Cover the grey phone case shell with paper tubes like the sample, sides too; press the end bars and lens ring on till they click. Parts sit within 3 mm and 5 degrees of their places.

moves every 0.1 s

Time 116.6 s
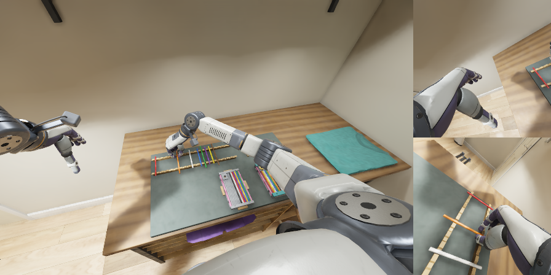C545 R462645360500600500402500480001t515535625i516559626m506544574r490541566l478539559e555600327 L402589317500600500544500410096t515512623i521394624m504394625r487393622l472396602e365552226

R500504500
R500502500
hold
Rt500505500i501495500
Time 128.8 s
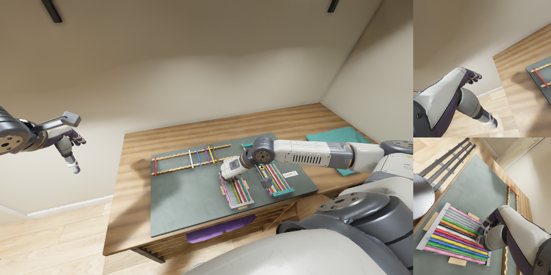C545 R524644327507599512401509489002t514533625i516556626m507544572r491541564l479540558e619572301 L402589317500600500544500410096t515512623i521394624m504394625r487393622l472396602e366552226

Rt501497500
Rm500500502l500499501
Rt501498500
hold
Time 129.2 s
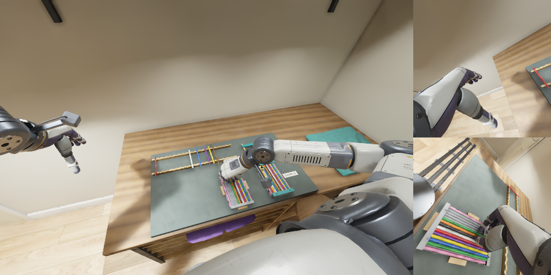C545 R524644327507599512401509489004t515532624i516559626m507544574r491540566l479539559e619572301 L402589317500600500544500410096t515512623i521394624m504394625r487393622l472396602e365552226

hold
R499493501
R497486504
R486485515t500502500
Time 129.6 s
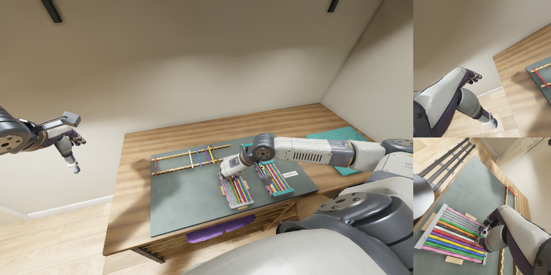C545 R524642328508599512401509489006t515531624i516559626m507544574r491540566l479539559e619572301 L402589317500600500544500410096t515512623i521394624m504394625r487393622l472396602e365552226

R475488527498499501500t500504500
R468493536496498502500e469535523
R466498539496497502500e465532525
R466500539497497502500
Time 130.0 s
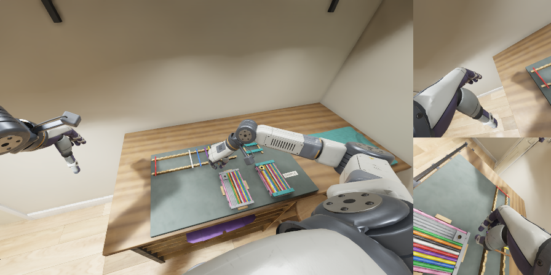C545 R510638343505600507401506485002t516534624i516559626m507544574r491540566l479539559e607585310 L402589317500600500544500410096t515512623i521394624m504394625r487393622l472396602e365552226

R466500538497498502500
R466500537497498502500
R466500538497498502500
R468501537497498502500
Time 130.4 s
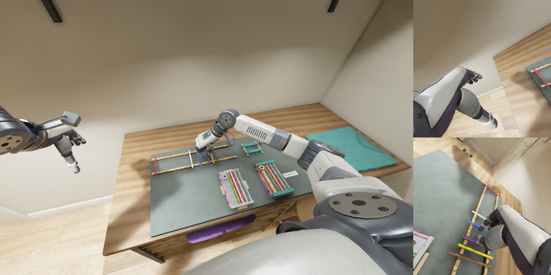C545 R497638356502600503402503483002t516535624i516559626m507544574r491540566l479539559e588593320 L402588317500600500544500410096t515512623i521394624m504394625r487393622l472396602e365552227

R471504534497498502500
R479509523499498502500
R489511512
R497508504
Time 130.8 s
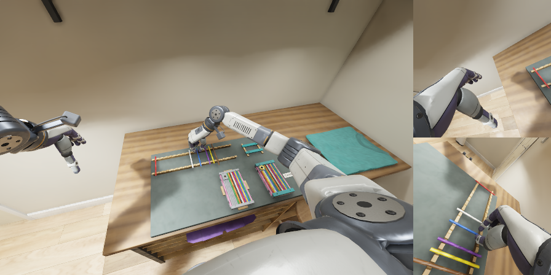C545 R487642367500600500402500480002t515535624i516559626m507544574r491540566l479539559e575596325 L402589317500600500544500410096t515512623i521394624m504394625r487393622l472396602e366552226

hold
hold
hold
R500505500
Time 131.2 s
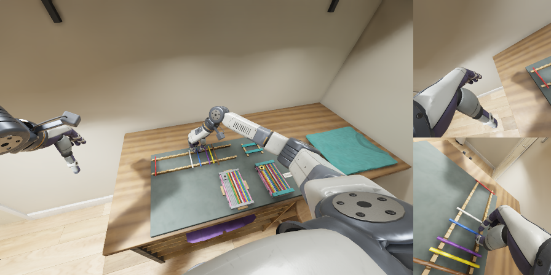C545 R487642367500600501402500480002t515535624i516559626m507544574r491540566l479539559e574596325 L402589317500600500544500410096t515512623i521394624m504394625r487393622l472396602e366552226

R500510500
R500511500
R500508500
hold
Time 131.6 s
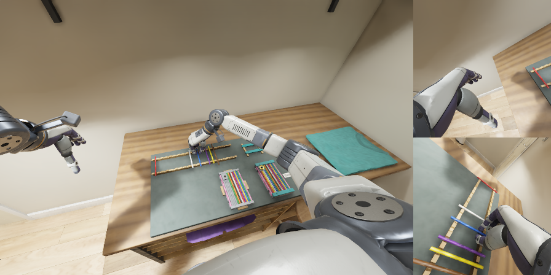C545 R487646367500600500402500480002t515535624i516559626m507544574r491540566l479539559e574598324 L402589317500600500544500410096t515512623i521394624m504394625r487393622l472396602e365552226

R500502500
Rt500504500i501494500
hold
Rt500505500i501493499
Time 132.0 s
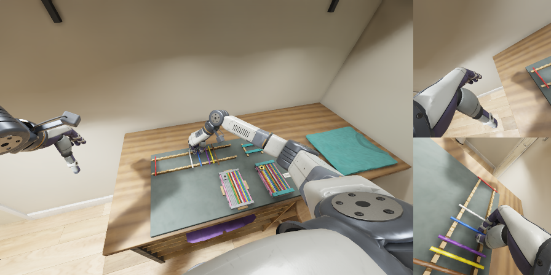C545 R487646367500600501402500480000t516537624i516555626m507544574r491540566l479539559e574598324 L402589317500600500544500410096t515512623i521394624m504394625r487393622l472396602e365552226

hold
Rt500502499m500500499
Rm500500498r500500499l500500499
Rr499500498
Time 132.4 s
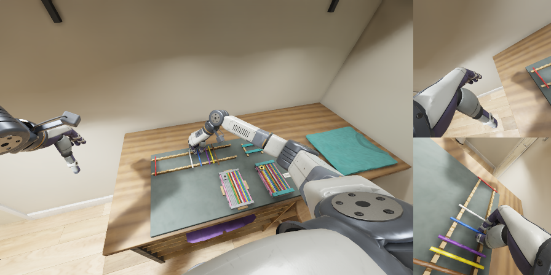C545 R487646367500600501402500480000t515537624i516554626m507544573r491540565l478539559e574598324 L402589317500600500544500410096t515512623i521394624m504394625r487393622l472396602e365552226

Rm500500498l500501498
hold
R500498500
R500492500
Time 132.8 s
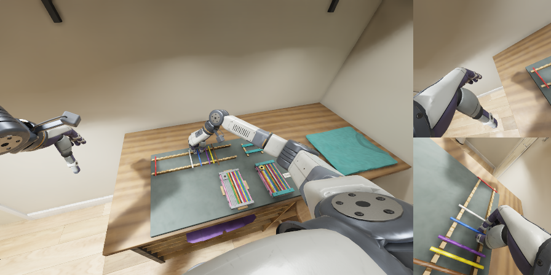C545 R487646367500600501402500480000t515537624i516553626m507544572r490540564l478540557e574598324 L402589317500600500544500410096t515512623i521394624m504394625r487393622l472396602e365552226

R502484497
R512481485501500499500
R523483472502500498500
R531490463503501498500
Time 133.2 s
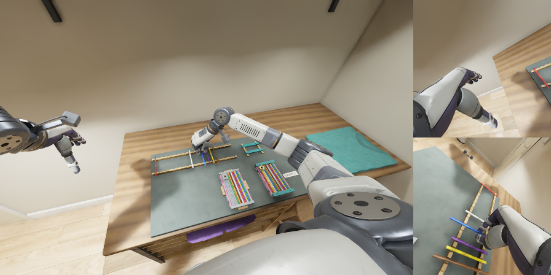C545 R492639361501600502402502480000t515537624i516553626m507544572r490540564l478540557e582595322 L402589317500600500544500410096t515512623i521394624m504394625r487393622l472396602e366552226

R533496460504501498500
R533499459504501498500e547483477
R532500459504501499500e545477477
R533501459504501499500
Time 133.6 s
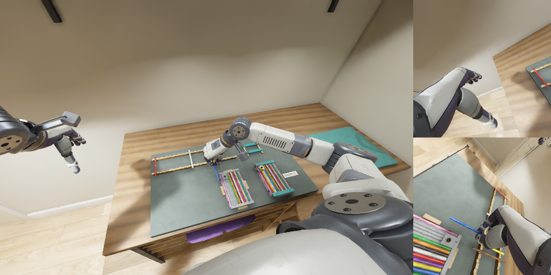C545 R508638342504599510402505482000t515537624i516553626m507544572r490540564l478540557e602588313 L402589317500600500544500410096t515512623i521394624m504394625r487393622l472396602e366552226

R533501459504501498500
R533501459504501498500
R530503463503501498500
R522507474502501499500
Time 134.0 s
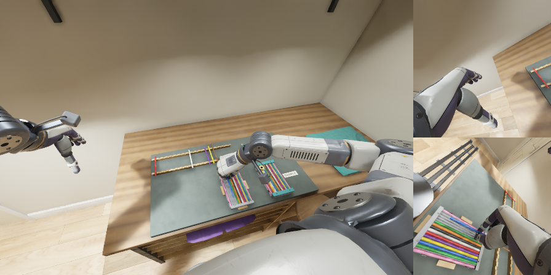C545 R522639326506599516402509484000t515537624i516553626m507544572r490540564l478540557e617574303 L402588317500600500544500410096t515512623i521394624m504394625r487393622l472396602e365552227

R512510486
R504508494
R501503499
hold
hold
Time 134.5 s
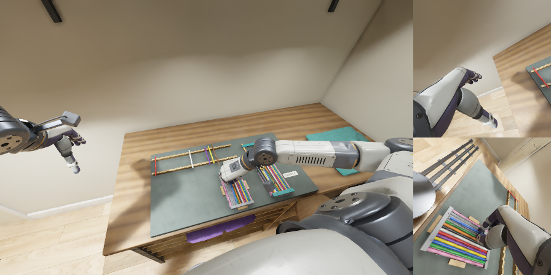C545 R524641324506599516402509485000t515537624i516553626m507544572r490540564l478540557e620570301 L402589317500600500544500410096t515512623i521394624m504394625r487393622l472396602e365552226

R501501501500499499500
R501502501500498499500
R500502500
R500503500
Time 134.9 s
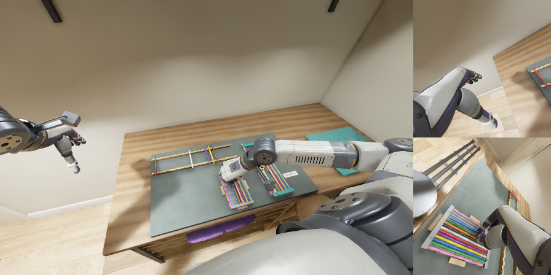C545 R524642324507598516402510483000t515537624i516553626m507544572r490540564l478540557e620571301 L402589317500600500544500410096t515512623i521394624m504394625r487393622l472396602e365552226

R500505499
R500506499
R501504498
R501502497i500499500
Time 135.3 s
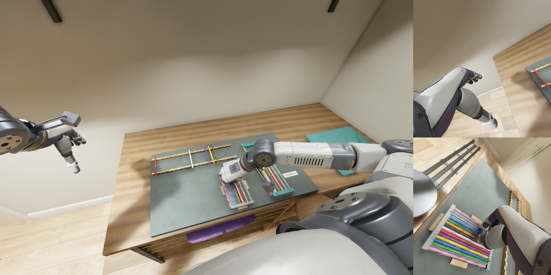C545 R524644324507598516402510483000t515537624i516553626m507544572r490540564l478540557e620571301 L402588317500600500544500410096t515512623i521394624m504394625r487393622l472396602e365552226

R501500497t500501500
Rt500499500i500501500
Rt500496500i500503500
hold
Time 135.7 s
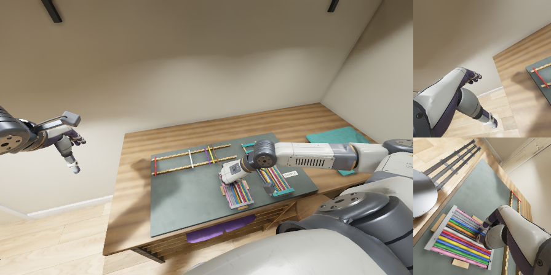C545 R524644323507598516402510483000t515536624i516555626m507544571r490540564l478540557e620571301 L402588317500600500544500410096t515512623i521394624m504394625r487393622l472396602e365552226

Rt500498500i499504500
Rt500501500m500500501r500500501l500500501
Rt500501500
hold
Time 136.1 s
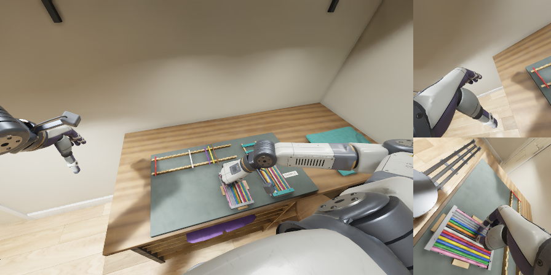C545 R524644323507598516402510483001t515535624i516558626m507544572r490540564l478540558e620571301 L402588317500600500544500410096t515512623i521394624m504394625r487393622l472396602e365552226

Rm500500501
Rr500500501l501500501
Rm500500501
hold
R500499500m500500501l500499501
R498492502501501500500
R494485506
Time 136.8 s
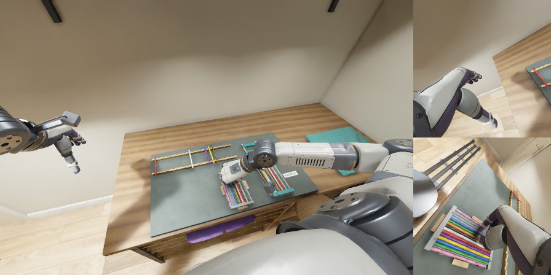C545 R524643323507598516402510484001t515535624i516559626m507544574r490540566l478539560e620570301 L402588317500600500544500410096t515512623i521394624m504394625r487393622l472396602e365552226

R481485518498500501500
R468490529496499502500
R459495537495499502500
R457498539496499502500
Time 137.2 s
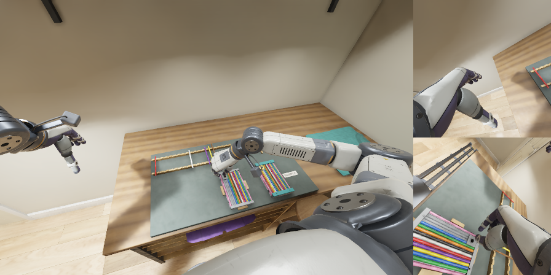C545 R512638334505599512402507483001t515535624i516559626m507544574r490540566l478539560e610583308 L402588317500600500544500410096t515512623i521394624m504394625r487393622l472396602e365552227

R457500538496499502500
R459500537496499502500
R459500537496500502500
R459500537497500501500
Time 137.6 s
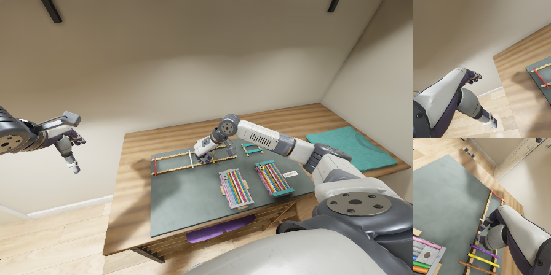C545 R496638347503600506402504481001t515535624i516559626m507544574r490540566l478539560e589595318 L402588317500600500544500410096t515512623i521394624m504394625r487393622l472396602e365552227

R459501538496499502500
R462503535496499502500
R473509525
R485512513
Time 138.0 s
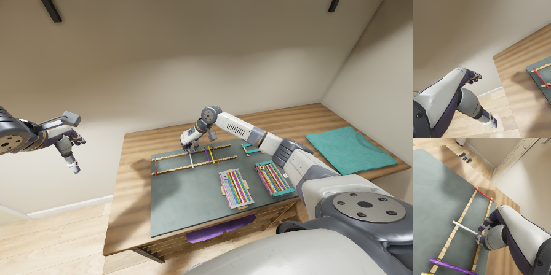C545 R479640362501600500402501480001t515535624i516559626m507544574r490540566l478539560e569598325 L402589317500600500544500410096t515512623i521394624m504394625r487393622l472396602e366552226

R495509505
hold
hold
hold
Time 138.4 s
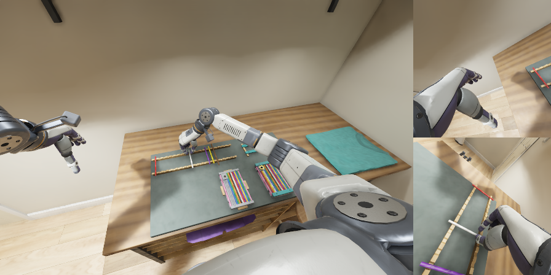C545 R477642364500600500402500480001t515535624i516559626m507544574r490540566l478539560e567598326 L402588317500600500544500410096t515512623i521394624m504394625r487393622l472396602e365552226

R501505501
R501510501
R501511501
R500507500
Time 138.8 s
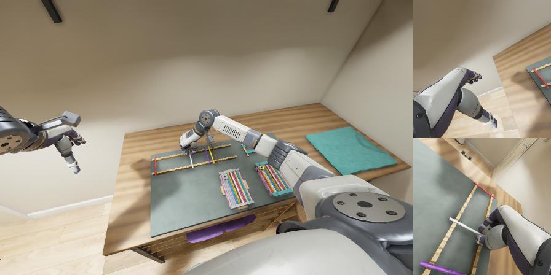C545 R477645364501600500402501480001t515535624i516559626m507544574r490540566l478539560e567599325 L402588317500600500544500410096t515512623i521394624m504394625r487393622l472396602e365552226

R500503500
R500502500
hold
hold
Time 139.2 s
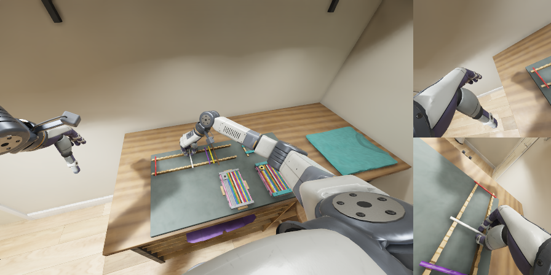C545 R477646364500600501402501480001t515535624i516559626m507544574r490540566l478539560e567600325 L402588317500600500544500410096t515512623i521394624m504394625r487393622l472396602e365552226

Rt500504500i501493499
hold
Rt500504500
Rt500502499i500498499
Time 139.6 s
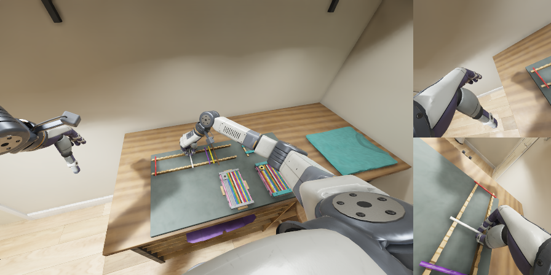C545 R477646364500600501402501480000t515537625i516554626m507544574r490540566l478539560e567600325 L402588317500600500544500410096t515512623i521394624m504394625r487393622l472396602e365552226

Rm500500499r500500499l501501499
Rm500500498l501501498
Rr500500498
hold
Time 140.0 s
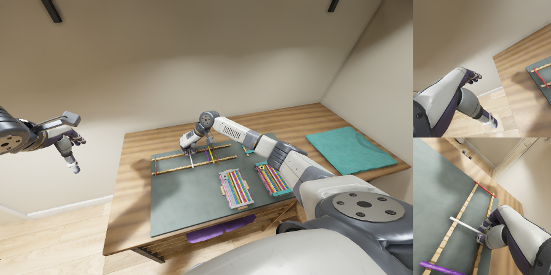C545 R477646364500600501402501480000t515537624i516555625m507544572r490540564l479540558e567600325 L402588317500600500544500410096t515512623i521394624m504394625r487393622l472396602e365552226

hold
R500491499
R503482496
R516480486501500500500e525491498
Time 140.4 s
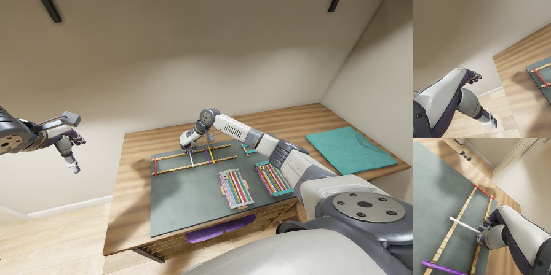C545 R478643363500600501402500480000t515537624i516555625m507544572r490540564l479540558e568599325 L402589317500600500544500410096t515512623i521394624m504394625r487393622l472396602e366552226

R530484474502500499500
R538491465503501499500
R540496461504501498500
R540500462504501498500
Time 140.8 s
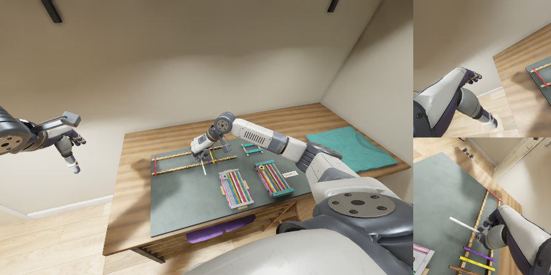C545 R494638349502600507402504481000t515537624i516555625m507544572r490540564l479540558e587595319 L402589317500600500544500410096t515512623i521394624m504394625r487393622l472396602e365552226

R540500462504501498500
R541500461504501498500
R540500462504501498500
R540502462504501498500
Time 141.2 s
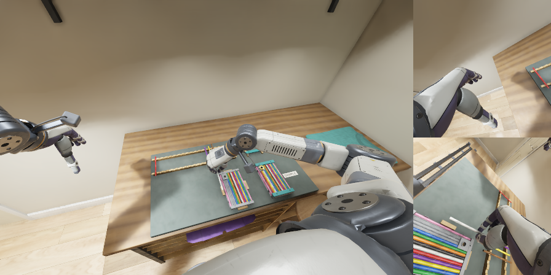C545 R512638333505599513402507484000t515537624i516555625m507544572r490540564l479540558e608585309 L402589317500600500544500410096t515512623i521394624m504394625r487393622l472396602e365552226

R537503465504501498500
R526507475
R514510486
R506508494
